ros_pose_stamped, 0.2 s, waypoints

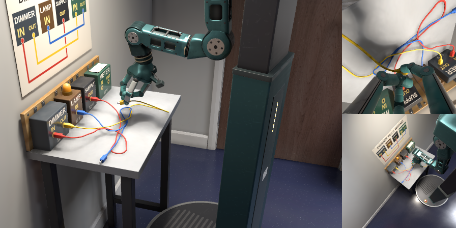R 315 78 76, 29 32 -90, 60 67 43, 17, tips 0 23 124, 11 6 148, -13 7 149. Base. Camera -400 1049 672, 43 -77 -47, -87 -50 3
pose: {position: {x: 0.3153, y: 0.0785, z: 0.0756}, orientation: {x: 0.346, y: 0.912, z: 0.208, w: 0.079}}
gripper: {position: 0.0166}
thumb: {thumb_x: 0.0000, thumb_y: 0.0226, thumb_z: 0.1238}
index: {index_x: 0.0107, index_y: 0.0062, index_z: 0.1480}
middle: {middle_x: -0.0129, middle_y: 0.0074, middle_z: 0.1495}
base: {forward: 0.0000, left: 0.0000, turn_left: 0.000}

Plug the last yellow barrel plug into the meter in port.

pose: {position: {x: 0.3415, y: 0.0448, z: 0.0749}, orientation: {x: 0.421, y: 0.879, z: 0.202, w: 0.101}}
gripper: {position: 0.0017}
thumb: {thumb_x: 0.0000, thumb_y: 0.0225, thumb_z: 0.1239}
index: {index_x: -0.0047, index_y: -0.0029, index_z: 0.1383}
middle: {middle_x: 0.0052, middle_y: -0.0032, middle_z: 0.1378}
base: {forward: 0.0001, left: 0.0000, turn_left: 0.000}
